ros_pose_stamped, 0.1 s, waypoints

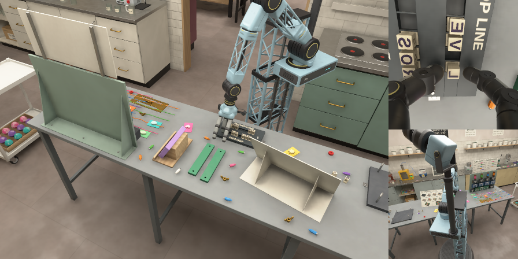R 63 -553 43, 4 -8 -100, 49 -87 9, 27, tips 0 -26 175, 30 118 163, 0 24 178, -30 116 164. Base. Camera 1032 -1433 1192, -62 42 -66, 56 83 -1
pose: {position: {x: 0.0632, y: -0.5530, z: 0.0434}, orientation: {x: 0.966, y: 0.253, z: 0.011, w: 0.042}}
gripper: {position: 0.0267}
thumb: {thumb_x: 0.0000, thumb_y: -0.0256, thumb_z: 0.1751}
index: {index_x: 0.0303, index_y: 0.1179, index_z: 0.1627}
middle: {middle_x: 0.0000, middle_y: 0.0244, middle_z: 0.1780}
ring: {ring_x: -0.0303, ring_y: 0.1156, ring_z: 0.1642}
base: {forward: 0.0000, left: 0.0000, turn_left: 0.000}

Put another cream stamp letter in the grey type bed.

pose: {position: {x: 0.0637, y: -0.5524, z: 0.0524}, orientation: {x: 0.968, y: 0.246, z: 0.011, w: 0.043}}
gripper: {position: 0.0316}
thumb: {thumb_x: 0.0000, thumb_y: -0.0316, thumb_z: 0.1771}
index: {index_x: 0.0303, index_y: 0.1239, index_z: 0.1577}
middle: {middle_x: 0.0000, middle_y: 0.0249, middle_z: 0.1777}
ring: {ring_x: -0.0303, ring_y: 0.1246, ring_z: 0.1572}
